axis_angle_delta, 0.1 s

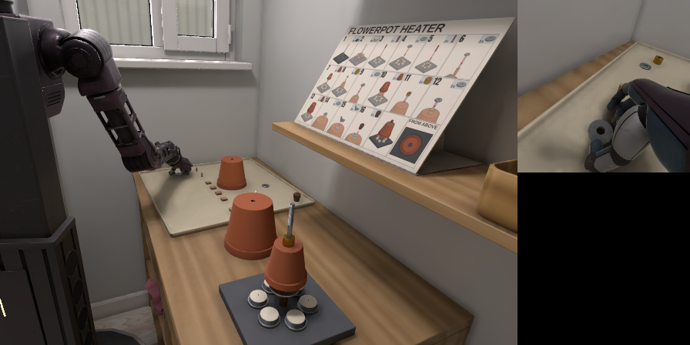R 561 -301 793, 42 26 -87, 54 -84 1, 28, tips 13 11 91, 13 68 91, 5 37 62, -8 34 56, -18 33 50. Base. Camera -762 -467 1319, 92 -13 -37, -12 -99 5

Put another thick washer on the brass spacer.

position: 0.0 0.0 -0.4; rotation: -0.19 -0.50 -0.84 0.2; gripper: 2.9; thumb: 0.0 0.0 0.0; index: 0.0 0.0 0.0; middle: 0.0 0.0 0.0; ring: 0.0 0.1 -0.1; little: 0.0 0.0 0.0
